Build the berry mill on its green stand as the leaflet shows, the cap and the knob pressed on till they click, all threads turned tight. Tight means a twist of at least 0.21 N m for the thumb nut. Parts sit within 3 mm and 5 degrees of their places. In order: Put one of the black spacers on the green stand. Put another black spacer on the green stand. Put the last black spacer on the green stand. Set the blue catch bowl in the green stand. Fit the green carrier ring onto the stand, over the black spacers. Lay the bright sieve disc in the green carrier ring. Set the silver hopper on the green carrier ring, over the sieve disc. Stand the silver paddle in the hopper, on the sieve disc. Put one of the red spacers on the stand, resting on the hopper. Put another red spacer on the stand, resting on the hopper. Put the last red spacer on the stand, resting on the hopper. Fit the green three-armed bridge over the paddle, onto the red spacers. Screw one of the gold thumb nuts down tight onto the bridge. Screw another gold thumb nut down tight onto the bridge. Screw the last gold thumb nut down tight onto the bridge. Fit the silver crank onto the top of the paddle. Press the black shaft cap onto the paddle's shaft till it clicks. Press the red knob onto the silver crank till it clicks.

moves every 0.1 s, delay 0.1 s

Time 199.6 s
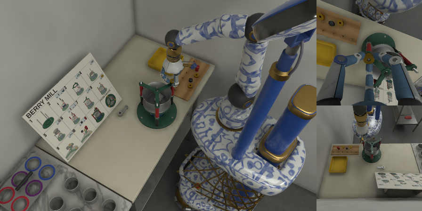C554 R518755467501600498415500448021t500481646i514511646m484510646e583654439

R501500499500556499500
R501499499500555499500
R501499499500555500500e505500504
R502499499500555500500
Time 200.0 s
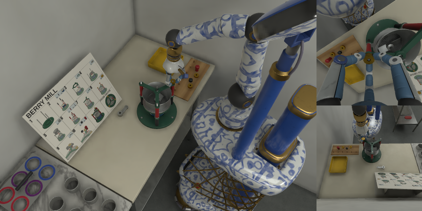C554 R518755468500600498404501528021t500481646i514511646m484510646e584654439

R501499499499555500500
R501499499499556500500
R501499498500555500500
R501499498500555499500
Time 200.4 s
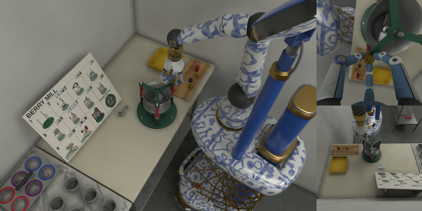C554 R518755468499600498445501584021t500481646i514511646m484510646e585654440

R500499498500555499500
R500499498500555500500
R500499498500555500500
R500499499500555500500
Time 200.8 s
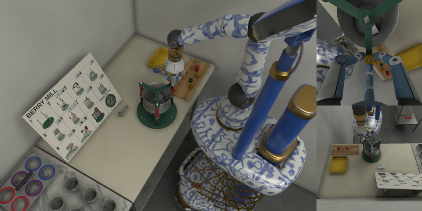C554 R518755468498600500523501597021t500481646i515511647m484510646e586654439

R500499499500556500500
R500499499500556500500
R499499499500555500500
R499499499500555500500
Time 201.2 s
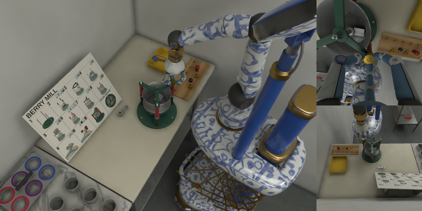C554 R518755467499600501587500549021t500481646i515511647m484510646e585654439

R499499499500551500500t500507497i491493495m509494496
R499499499500532500500t500502499i497497499m503498499
R499499500500509500500t500499500i500501500m499500500
R500499500500480500500t500499500i500501500m499500500
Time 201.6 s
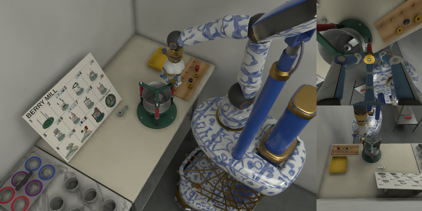C554 R518755467500600502600501493023t500481646i516511647m484511646e585654438

R500500500500457500500t500498500i501501500m498500500e504500505
R500500499500446501500t500497500i502500500m498501500
R500500499500444501500t500496500i504501499m496502500
R500500500500445500500t500498500i503500499m497502500
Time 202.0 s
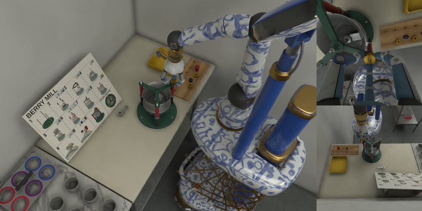C554 R518755467498600501585501552028t500478646i518513647m482511646e587654440

R500500500500445500500t500499500i504501499
R500500500500445501500t500499500i503500500m498500500
R501500500500445501500
R500500501500445500500t500499500i501499500
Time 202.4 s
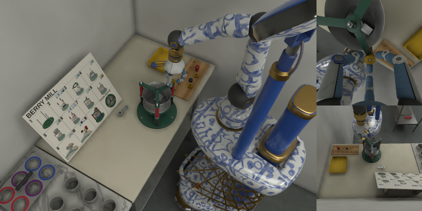C554 R518755467498600500521501598034t500476646i522514646m479513646e587654440

R500500501500445500500
R500499500500444500500
R501499500500445500500
R500500500500445500500
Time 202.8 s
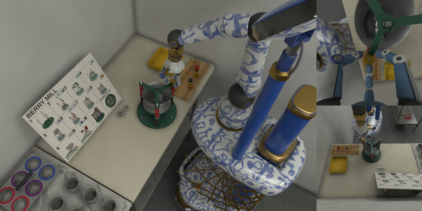C554 R518755467499600498443501582035t500475646i522513646m478512646e585654440

R500500500500445501500
R500500500500445501500
R500500501500444500500
R499500501500445500500
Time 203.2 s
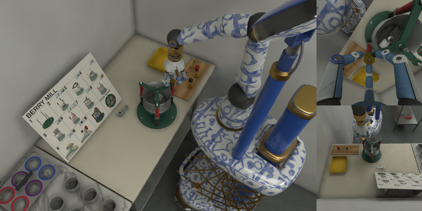C554 R518755467500600498401500515035t500475646i522513646m478512646e584654439

R500500500500445500500
R500500500500445500500
R500500500500445501500
R500500500500444501500
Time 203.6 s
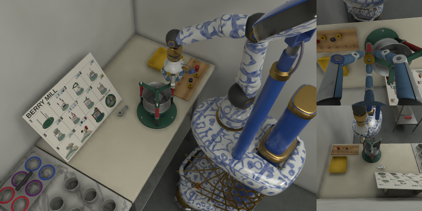C554 R518755467502600498422501438035t500475646i522513646m478512646e583654439

R500499500501445501500
R500500500501445500500
R500500500500445500500t500502500i498499500m502499500
R500500500500445500500t500504500i496498500m504498500e503500505
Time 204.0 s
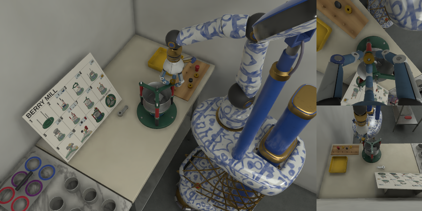C554 R518755467502600501492501400034t500475646i522513646m478512646e584654439

R500500500500445501500
R500500499500445501500t500504500i496498500m504498500
R500500500500449500500t500499500i496498500m504498500
R500500500500468500500i496498500m504498500
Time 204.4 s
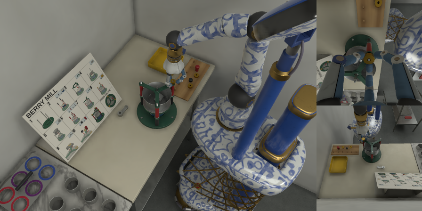C554 R518755467501600502573500432025t500479646i518511647m483510647e585654441

R500500500500488500500i500499500m504497500
Rt500503499i497497498m503498498
Rt500508498i492494496m508496496
Rt500511496i487491493m513493493
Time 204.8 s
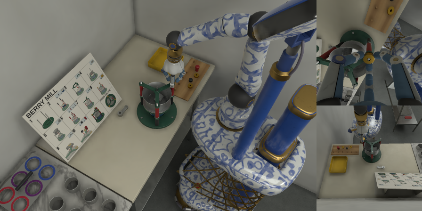C554 R518755467501600502580500440024t500478646i517511647m484509647e585654441

hold
Rt500506497i491493495m509495495
Rt500506498
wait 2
R499499501500522500500
R499499501500545500500
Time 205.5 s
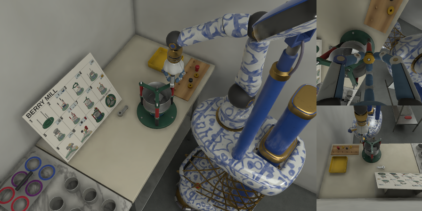C554 R518755467501600502578500437022t500480646i516510646m485509646e585654441

R500500501500555500500
R500499501500556500500t500508496i489493494m510492494
R500499501500556499500t500509496i487493493m511492493
R501499501500555499500m512491493
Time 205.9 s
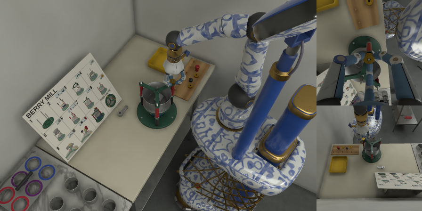C554 R518755467501600501510501400021t500480646i516510646m485509646e584654439

R501499500500555499500
R501499500500555500500
R501499500500556500500
R502499500499555500500
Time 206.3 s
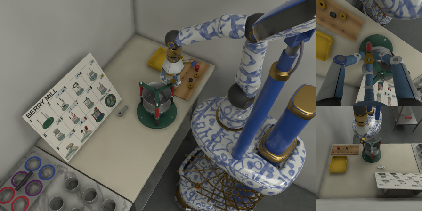C554 R518755467502600500434501425021t500480646i515510646m485509646e583654439

R502499500499555499500
R502499499500555499500
R501499499500555499500
R501499499500555500500
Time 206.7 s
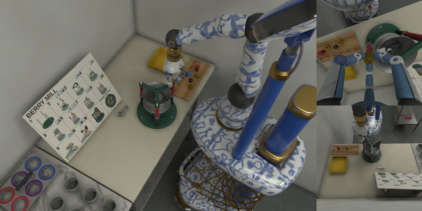C554 R518755468501600498400501497021t500481646i515511646m485509646e583654439

R501499499500555500500
R501499498499555500500
R501499498499556500500e505500504
R501499498500555499500
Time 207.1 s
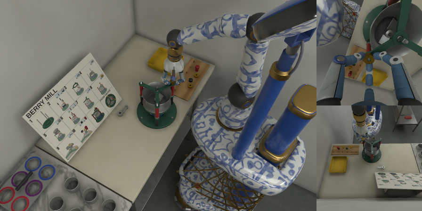C554 R518755468499600498429501571021t500481646i515511646m485509646e585654440

R501499498500555499500
R500499498500555500500
R500499498500555500500
R500499498499555500500
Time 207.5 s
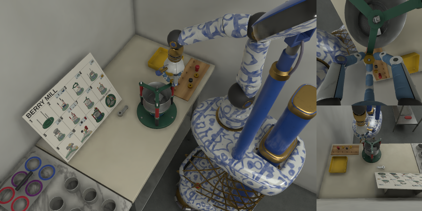C554 R518755468499600500514500599021t500481646i515511646m485510646e585654440

R499499498500555500500
R499499498500555500500
R499499498500555500500
R499499499500555500500
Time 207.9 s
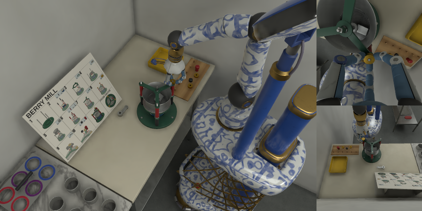C554 R518755467499600501581501558021t500481646i515511646m485510646e585654439

R499499499500555500500
R499499499500551500500t500506497i490495495m509492495
R499499499500533500500t500502499i496498499m503497499
R499499500500509500500t500499500i500501500m499500500
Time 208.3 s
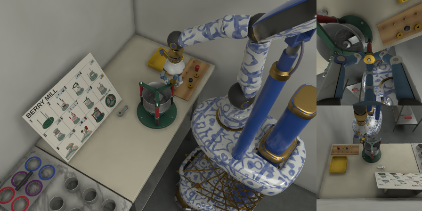C554 R518755467499600502600501494022t500480646i516511646m485510646e585654439

R499499500500480500500t500499500i501501500m499501500
R499499500500457500500t500498500i501501500m498501500
R500499500500446501500t500498500i502500500m498501500e504500504
R500500500500445501500t500497500i503500499m497502499
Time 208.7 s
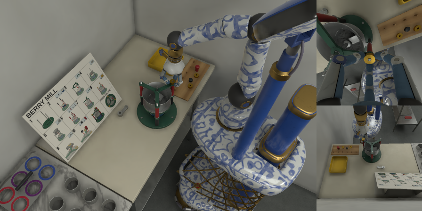C554 R518755467499600501590501543027t500478646i518513647m482511647e586654439

R500500500500445501500t500499500
R500500500500445500500t500499500
R501500500500445500500t500499500i502500500m498501500
R501500500500445501500i502500501m498501501
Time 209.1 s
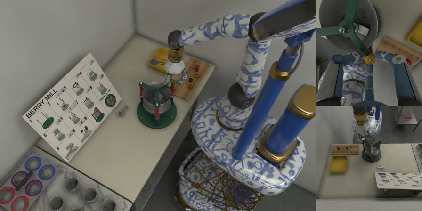C554 R518755467498600500531501595032t500476646i520513646m480513646e586654440

R500500500500445501500t500498501m498500501
R500500500500444500500
R500500500500445500500
R500499500500445500500
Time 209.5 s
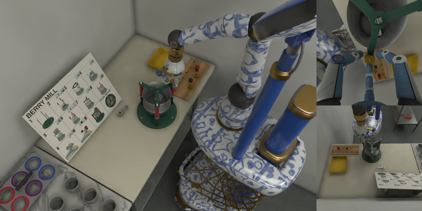C554 R518755467499600498461501592035t500474647i522513647m478513647e585654439

R500499500500445500500
R500500500500444500500
R500501501500445501500
R500500501500445501500
